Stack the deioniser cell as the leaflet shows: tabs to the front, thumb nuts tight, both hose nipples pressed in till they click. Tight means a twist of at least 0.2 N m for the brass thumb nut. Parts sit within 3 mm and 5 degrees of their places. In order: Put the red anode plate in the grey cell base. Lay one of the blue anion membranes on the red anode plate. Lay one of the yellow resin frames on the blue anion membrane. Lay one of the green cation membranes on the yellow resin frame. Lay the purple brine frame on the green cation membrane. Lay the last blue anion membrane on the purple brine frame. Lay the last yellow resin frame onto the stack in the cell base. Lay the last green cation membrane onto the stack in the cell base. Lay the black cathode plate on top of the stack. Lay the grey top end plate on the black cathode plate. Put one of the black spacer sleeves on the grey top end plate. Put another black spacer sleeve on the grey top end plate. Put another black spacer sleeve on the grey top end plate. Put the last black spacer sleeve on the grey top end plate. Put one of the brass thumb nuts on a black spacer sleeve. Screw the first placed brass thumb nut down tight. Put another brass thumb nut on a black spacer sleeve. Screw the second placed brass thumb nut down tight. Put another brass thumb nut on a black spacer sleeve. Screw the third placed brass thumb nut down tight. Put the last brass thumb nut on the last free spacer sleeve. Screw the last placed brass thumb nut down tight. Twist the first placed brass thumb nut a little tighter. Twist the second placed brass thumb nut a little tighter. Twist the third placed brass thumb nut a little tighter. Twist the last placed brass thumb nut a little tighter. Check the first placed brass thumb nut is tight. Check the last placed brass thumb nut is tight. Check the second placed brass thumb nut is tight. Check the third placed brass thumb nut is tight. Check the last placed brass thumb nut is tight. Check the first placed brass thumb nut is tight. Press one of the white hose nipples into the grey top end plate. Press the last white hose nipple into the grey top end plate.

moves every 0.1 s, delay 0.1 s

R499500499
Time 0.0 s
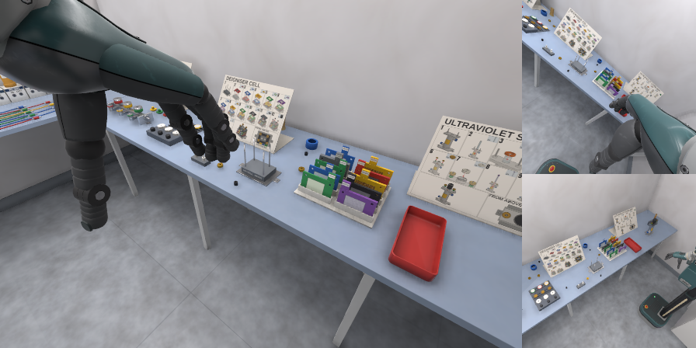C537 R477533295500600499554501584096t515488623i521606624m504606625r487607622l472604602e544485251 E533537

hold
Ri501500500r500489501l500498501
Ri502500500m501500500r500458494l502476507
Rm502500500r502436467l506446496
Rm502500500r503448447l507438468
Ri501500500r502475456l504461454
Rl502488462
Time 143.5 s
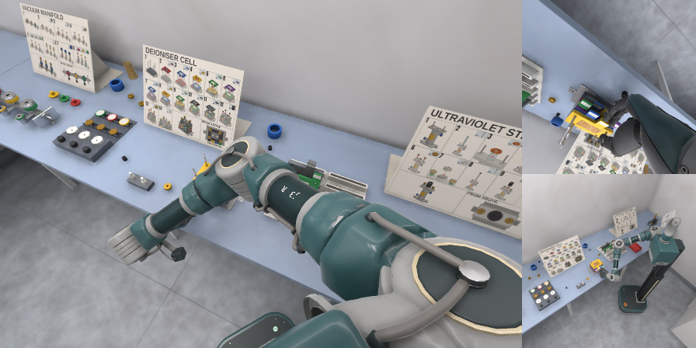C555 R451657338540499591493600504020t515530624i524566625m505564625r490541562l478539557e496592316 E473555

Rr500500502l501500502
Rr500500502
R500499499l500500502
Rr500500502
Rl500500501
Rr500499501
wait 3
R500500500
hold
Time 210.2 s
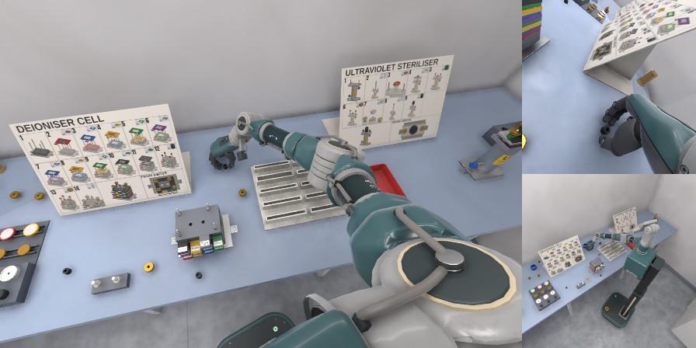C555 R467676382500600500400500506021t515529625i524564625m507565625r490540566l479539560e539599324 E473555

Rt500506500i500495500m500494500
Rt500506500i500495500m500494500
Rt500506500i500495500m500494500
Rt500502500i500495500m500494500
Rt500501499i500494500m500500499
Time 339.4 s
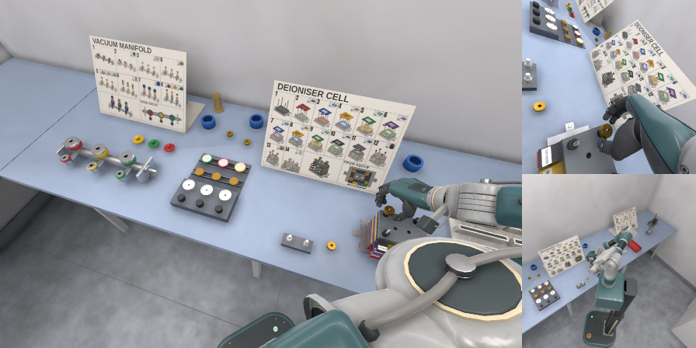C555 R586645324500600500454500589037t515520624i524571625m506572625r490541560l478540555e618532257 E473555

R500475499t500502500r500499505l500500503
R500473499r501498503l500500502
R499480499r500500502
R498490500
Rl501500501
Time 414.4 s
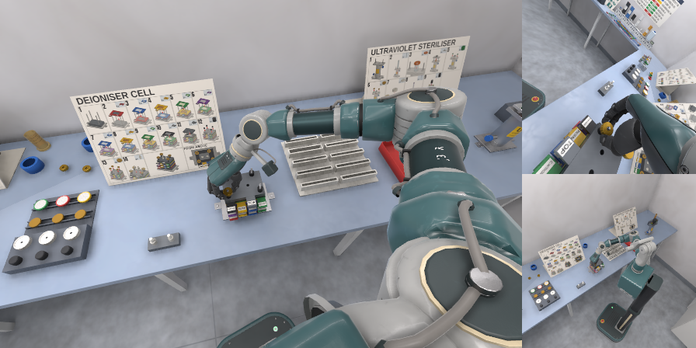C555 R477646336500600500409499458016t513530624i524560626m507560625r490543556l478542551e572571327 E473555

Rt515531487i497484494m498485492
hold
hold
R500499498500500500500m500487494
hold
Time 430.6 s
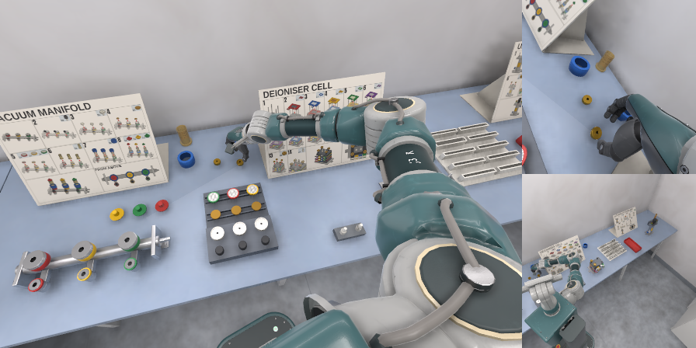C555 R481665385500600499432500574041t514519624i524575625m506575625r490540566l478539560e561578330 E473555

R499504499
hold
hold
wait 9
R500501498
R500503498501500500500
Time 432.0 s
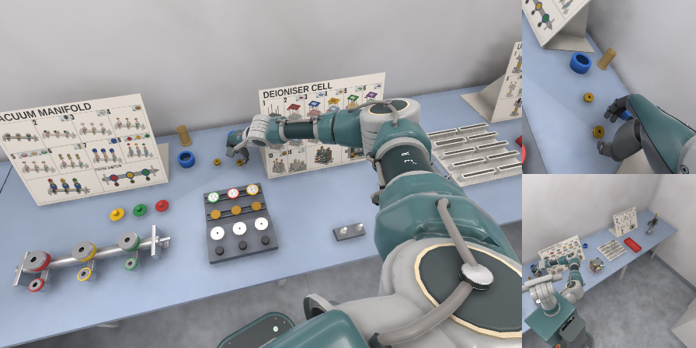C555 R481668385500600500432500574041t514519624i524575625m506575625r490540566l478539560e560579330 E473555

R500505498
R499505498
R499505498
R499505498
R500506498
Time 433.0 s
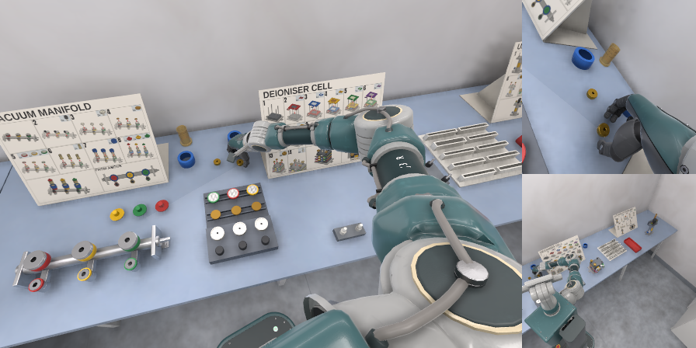C555 R481673385500600500432500574041t514519624i524575625m506575625r490540566l478539560e558583329 E473555

R500505499
R500506498
R500505498
R500499498
hold
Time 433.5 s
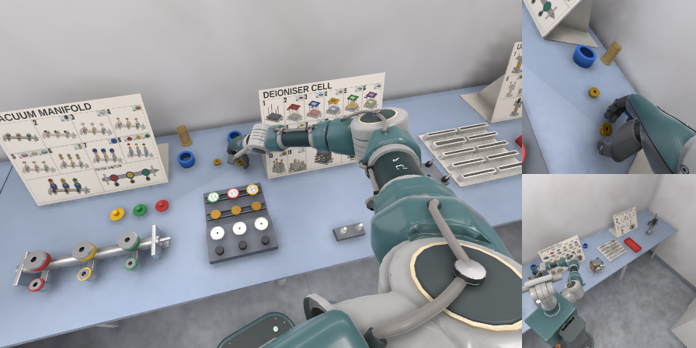C555 R481675385500600500432500574042t514519624i524575625m506575625r490540566l478539560e557584329 E473555

Rt502500501
Rt501500500
Rt501500500
hold
Rt500504500i500497500m500497500
R500499498i500496500m500496500
Rt500504500m500496500
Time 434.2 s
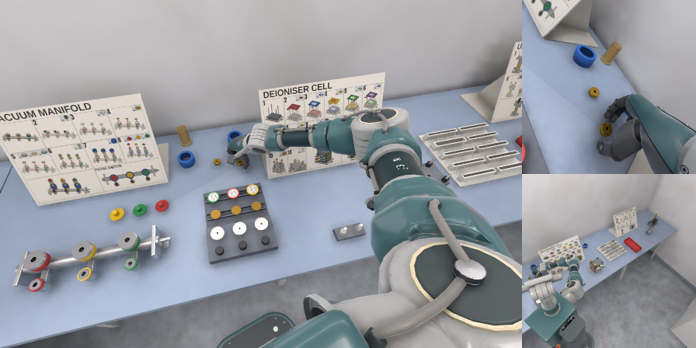C555 R481675385500600500432500574039t515520624i524573625m506574625r490540566l478539560e558583329 E473555

Rt500504500i500496500m500496500
Rt500504500i500496500m500496500
Rm500496500
Rt500504500i500496500m500496500
R500500499t500504500i500496500m500496500
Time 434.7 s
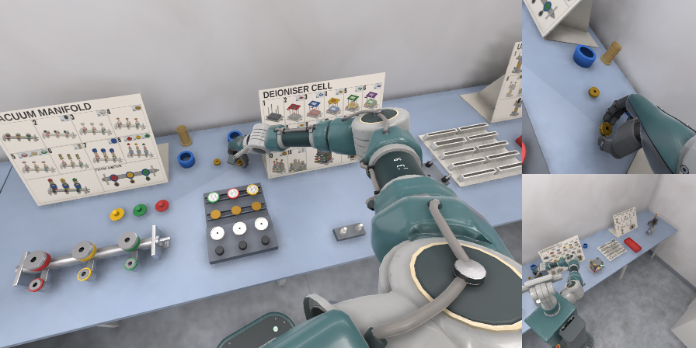C555 R481675385500600500432500574027t515525624i524568625m506567625r490540566l478539560e558583329 E473555

Rt500504500m500496500
Rt500504500i500496500m500496500
Rt500505500i500496500m500496500
Rt499500500i500501500m500496500
Rt500502499i500499500m501500500
R500500498t500510497i499496499m500497498r500500499l501500499
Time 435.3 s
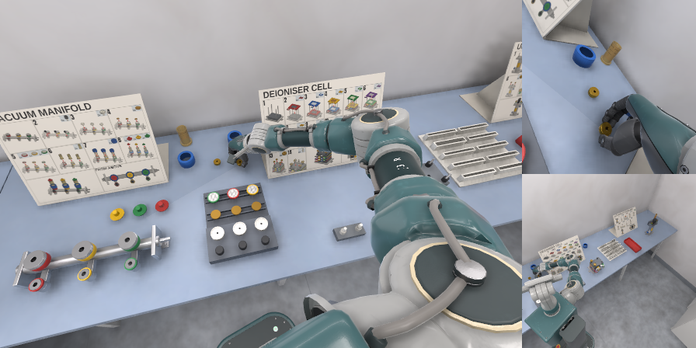C555 R481675385500600500432500574020t515528625i524564625m506561626r490540566l478539560e558583329 E473555

Rt501518495i499492498m500494497r500500497l501500497
Rt502519494i499491497m499492496
R500497498r500500497
R499489498t502518495i498490497m500491497r500500497l500500498
R499478499l500500498
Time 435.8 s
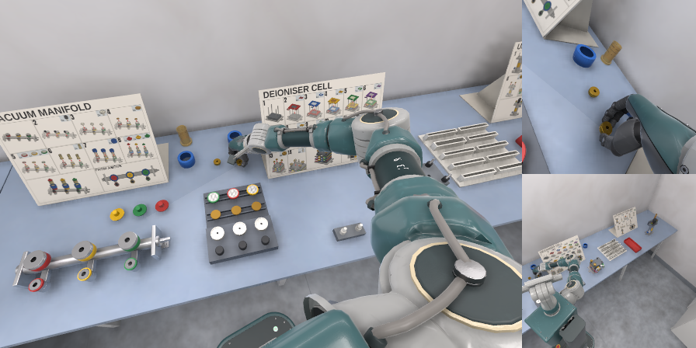C555 R481675385500600500432500574016t515531624i525563625m506561624r490540562l479539557e559583329 E473555

R499468499t502518494m500491497r500500497l500500498
R500463498t502519494r500500497l501501498
R499459498m499491496l500501498
R499458498
R499457498r500501498l500501498e509478503
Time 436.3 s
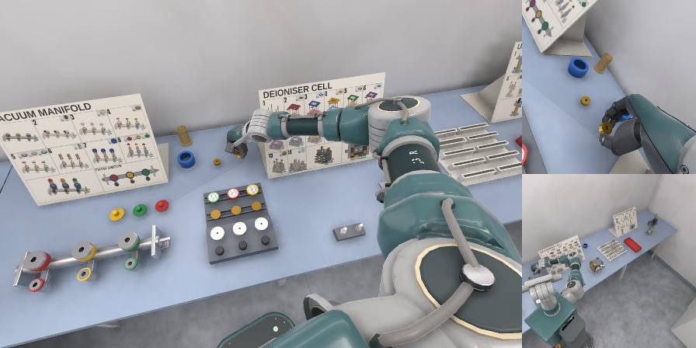C555 R481658385500600501432499574016t515531624i524563625m506561625r491540558l479540553e565575330 E473555

R501456498e510477502
R503455496500501500500e512478500
R508457492500503500500r499501499l500501499
R519463483500506500500
R531472476500510500500
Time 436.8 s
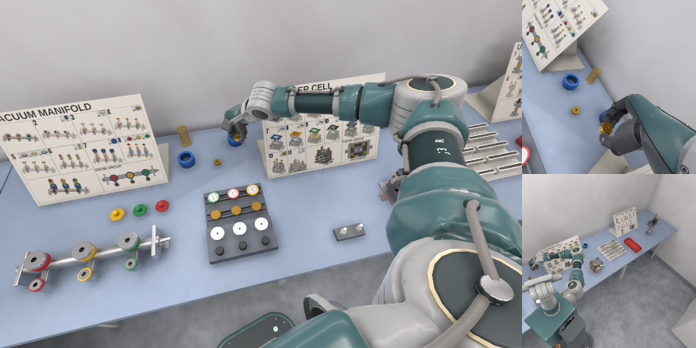C555 R484637383500600501434499575016t515531624i524563625m506561625r490541556l478542551e573565328 E473555

R543484472500515500500r500502500
R549494473499518500500
R553499477499519500500
R554500481499520500500
R554499485500521500500
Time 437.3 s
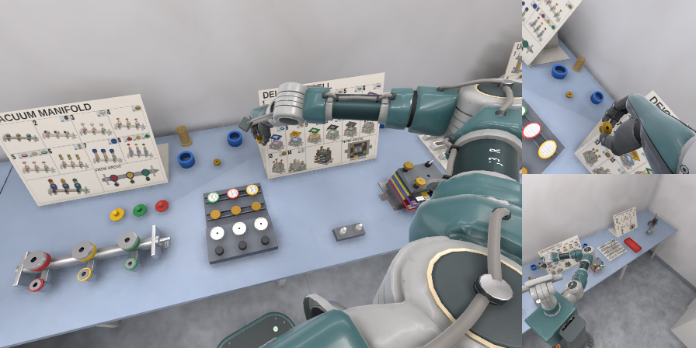C555 R506631372500600501457499590016t515531624i524563625m506561625r490543556l478542551e593562315 E473555

R553499486500521500500
R553498488500520500500
R553498489499520499500
R553498490499521499500
R553499490500521500500
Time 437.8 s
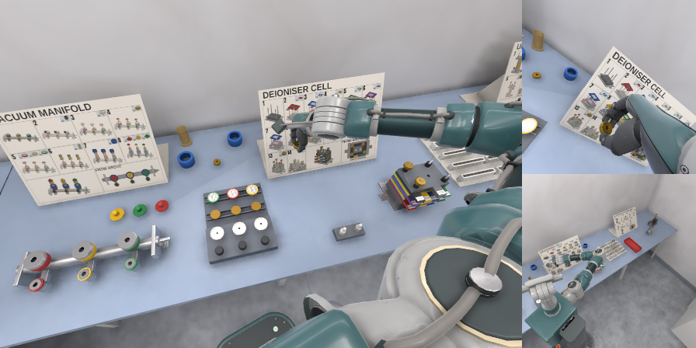C555 R533631366500600500492500600016t515531624i524563625m506561625r490543556l478542551e606557301 E473555

R553498490500521500500
R553498490500520500500
R553498490500520500500e515490472
R553498490500520500500e513491472
R553498490500521500500e511492473
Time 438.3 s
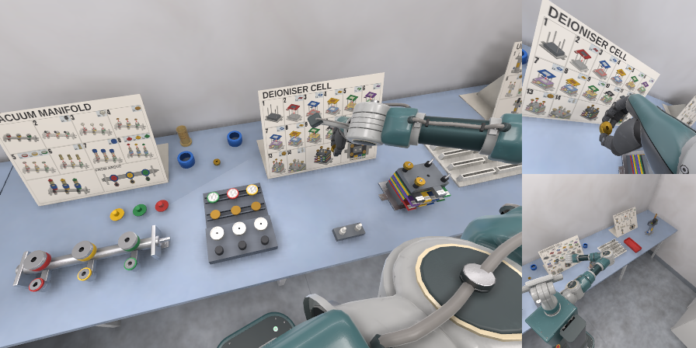C555 R560630362500600501528500596016t515531624i524563625m506561625r490543556l478542551e614551286 E473555

R553497490500521499500e509492476
R553498490500521499500e508494476
R553498490500520500500
R553499490500521500500
R553497490500521500500
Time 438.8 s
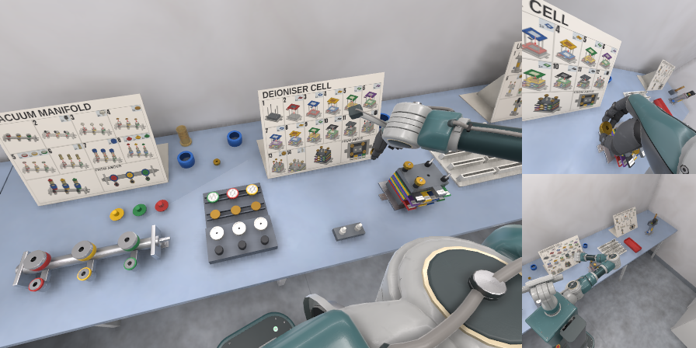C555 R587629358500600501560500580016t515531624i524563625m506561625r490543556l478542551e618547275 E473555

R553497490500521500500
R553497490500520500500
R552498490500520500500
R552498490500521500500
R553498490500521499500e501502495
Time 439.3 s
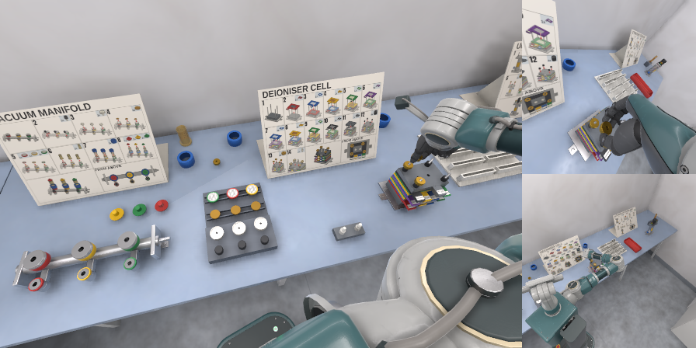C555 R613628354499600501584500554016t515531624i524563625m506561625r490543556l478542551e619544268 E473555

R551499491500520499500
R546502492500518500500t502518494i498489496
R539505493500515500500
R526509495500511500500
R515512496500506499500
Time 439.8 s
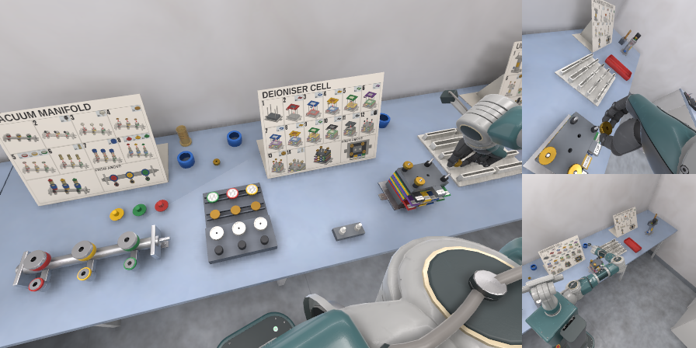C555 R636630350499600501597500526016t515531624i524563625m506561625r490543556l478542551e619545267 E473555

R505513498500503499500
R501511499
R499509500
R499508499
R499506499
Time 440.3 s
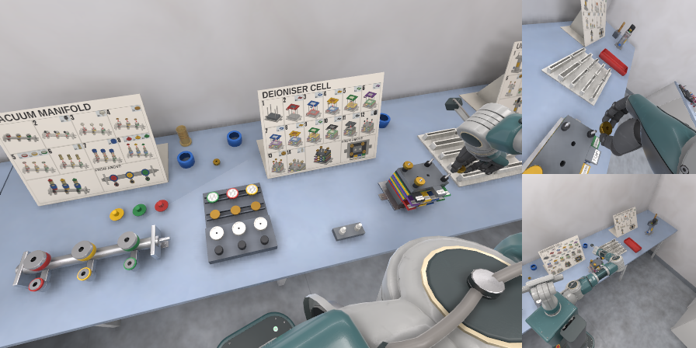C555 R639635349500600501598500522016t515531624i524563625m506561625r490543556l478542551e619546270 E473555

R499504499
R499502499
hold
R499500499
hold
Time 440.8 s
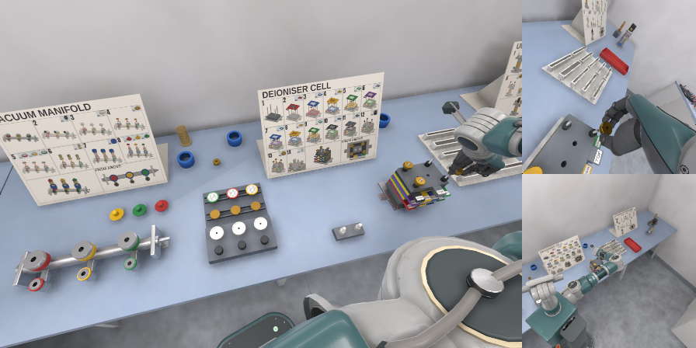C555 R639638349500600501598500522016t515531624i524563625m506561625r490543556l478542551e618546271 E473555

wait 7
R498499500
hold
hold
hold
R498500500
R497501501499500500500
R496502503
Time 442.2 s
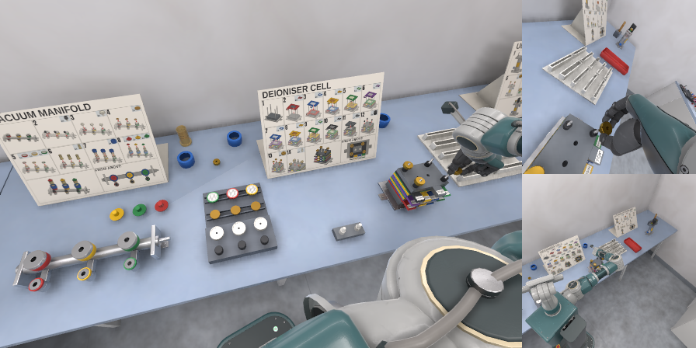C555 R639638350500600500598500522016t515531624i524563625m506561625r490543556l478542551e618546272 E473555

R496503503
R497504502
R499504500
R499505499
R499505499
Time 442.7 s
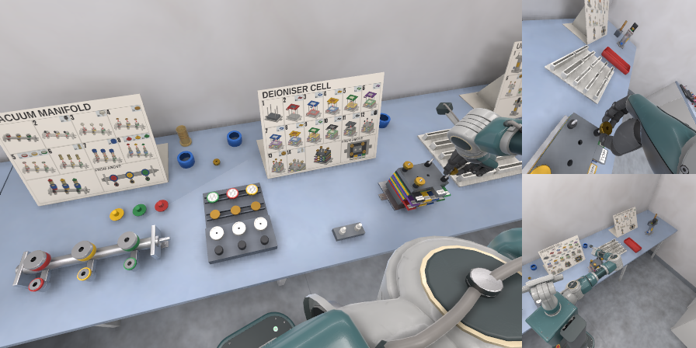C555 R638640351500600500598500522016t515531624i524563625m506561625r490543556l478542551e618547274 E473555

R499506499
R499499499
hold
hold
hold
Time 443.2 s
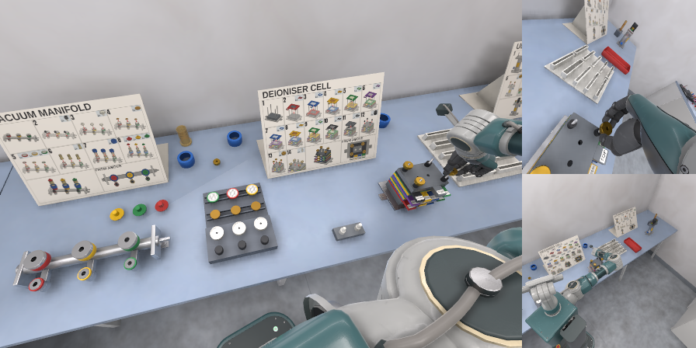C555 R638641351500600500598500522016t515530624i524562625m506560624r490543556l478542551e618547274 E473555

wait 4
R499500499
R499501499
hold
R499500500499500500500
hold
R499500499
R499499498
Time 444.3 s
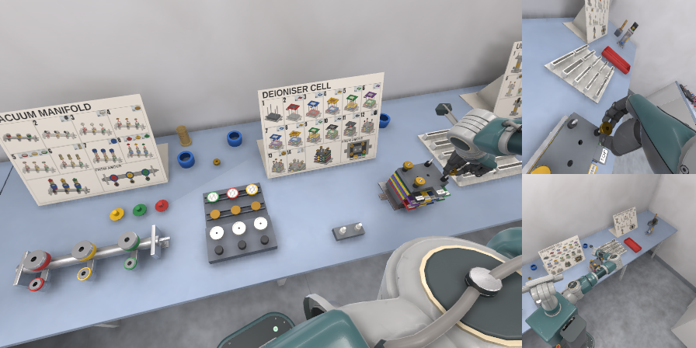C555 R638641351500600499598500522016t515530624i524562625m506560624r490543556l478542551e618547275 E473555

R499499499
R499498499
R498497499
R498498498
R498500499
